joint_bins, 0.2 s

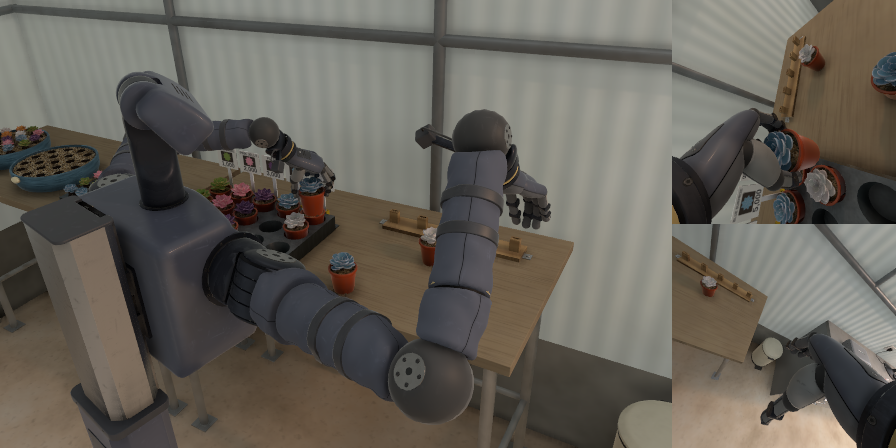R joints 62 100 -18 113 101 -94 20, 364 -450 389, 0 0 -100, 100 0 0, 96, tips 15 -12 123, 21 106 124, 4 106 125, -13 107 122, -28 104 102. L joints 90 55 -86 112 64 -64 21, 569 204 183, 17 22 -96, -80 60 -1, 62, tips 15 -7 124, 24 -83 126, 6 -85 125, -10 -41 57, -22 -41 52. Torso joints 647. Base. Camera -381 -840 875, 61 62 -49, 69 -72 -6

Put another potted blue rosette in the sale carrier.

129 130 125 128 129 131 127 255 128 128 128 128 128 128 128 128 128 128 128 128 128 128 128 130 153 126 135 135 135 115 125 128 128 128 128 128 128 128 128 128 128 128 128 128 128 128 129 128 128 128
